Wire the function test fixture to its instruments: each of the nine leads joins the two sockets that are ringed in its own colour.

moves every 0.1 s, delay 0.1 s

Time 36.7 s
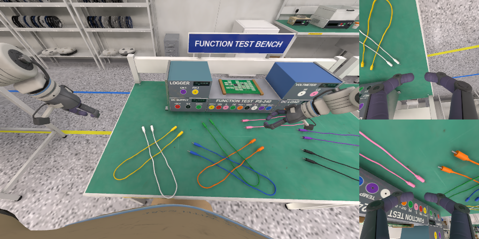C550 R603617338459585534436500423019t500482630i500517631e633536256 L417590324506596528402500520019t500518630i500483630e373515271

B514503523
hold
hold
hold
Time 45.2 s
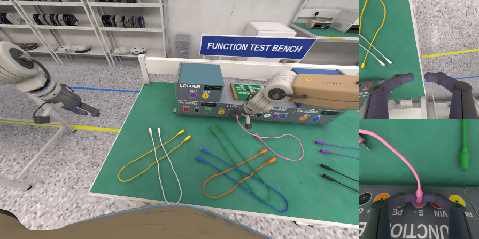C550 R578627356507588547401501513007t500489629i500512630e605540287 L418590325506596528402500520019t500518630i500483630e373515272

R502498509
R502499509 L501499500
R502499507
R502498504
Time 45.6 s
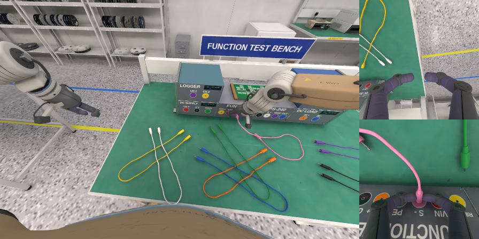C550 R578627357507588547401501513007t500489629i500512630e605540288 L418590325506596528402500520019t500518630i500483630e373515272

R501498503
R501498503
hold
hold
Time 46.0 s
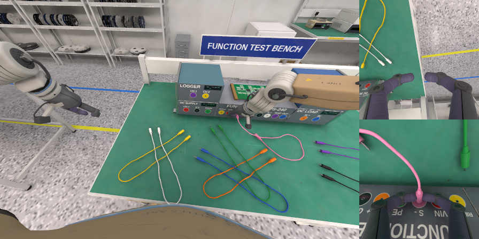C550 R578627356507588547401501513007t500489629i500512630e606540287 L418590325506596528402500520019t500518630i500483630e373515272

R501498501500500500500t500509494i500483490
R500498499t500500499i500499500
R500498498t500498500i500502500
R500497498t500496500i500504500
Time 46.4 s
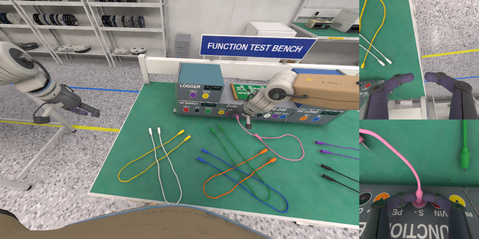C550 R578627356507588547401501513007t500488629i500512630e606540287 L418590325506596528402500520019t500518630i500483630e373515271

R500495498t500496500i500504500
R500493497i500503500
R501490493i500502500
R500487488500498501500t500499501i500502500
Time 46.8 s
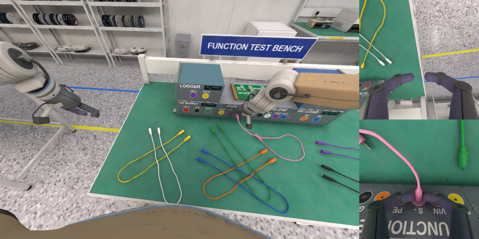C550 R578625355507588547401501513016t500483629i500516630e606539286 L417590324506596528402500520019t500518630i500483630e373515270

R497482482499491501500i500501500
R491478477498484500500
R474481478498476500500e508486493
R459490483499472500500e497491501
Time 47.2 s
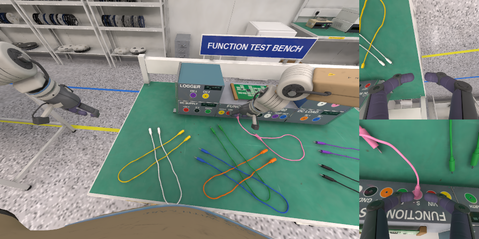C550 R576618348501588547400500501018t500482630i500517631e612534282 L417590324506596528402500520019t500518630i500483630e373515270

R455502492500472500500e488499508
R462514498500476500500e487511510
R476519501500484501500e490514508
R489517500500491501500e494512505
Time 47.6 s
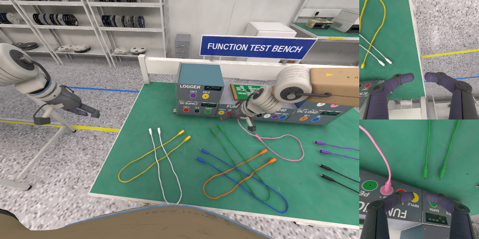C550 R559620345484589543407501464018t500482630i500517631e609534284 L418590324506596528402500520019t500518630i500483630e373515271

R497511498e499509501
R500503498
hold
hold
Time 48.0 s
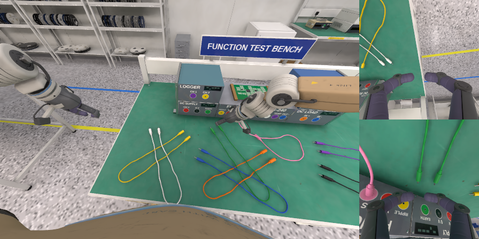C550 R555625345480589541410500456018t500482630i500517631e608538285 L417591324506596528402500520019t500518630i500483630e373516271

R502510496501503500500
R504521494501505500500
R504526493500505500500
R503525495500505500500
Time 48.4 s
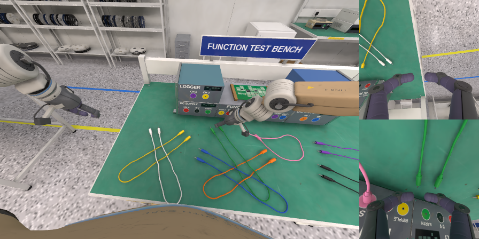C550 R556630344482589543409501460018t500482630i500517631e608541285 L418591324506596528402500520019t500518630i500483630e373516271

R501520497
R501514498
R500507499
R501502498
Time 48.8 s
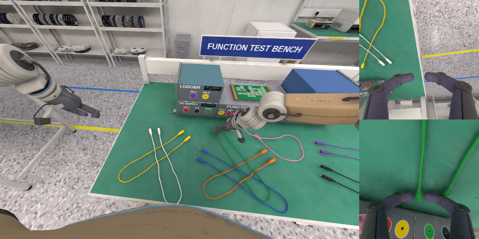C550 R556639343484589543407501464018t500482630i500517630e607547286 L417591324506596528402500520019t500518630i500483630e373516271

Rt500499501i500501501
hold
R501501498t500504501i500496501
hold
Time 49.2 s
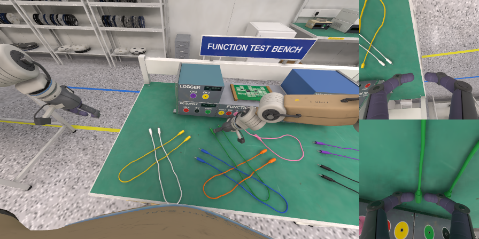C550 R556639343484589543407501464017t500483629i500517630e607547286 L418591324506596528402500520019t500518630i500483630e373516271

R501500498
Rt500503501i500496501
Rt500501499i500496498
Rt500508495i500485491
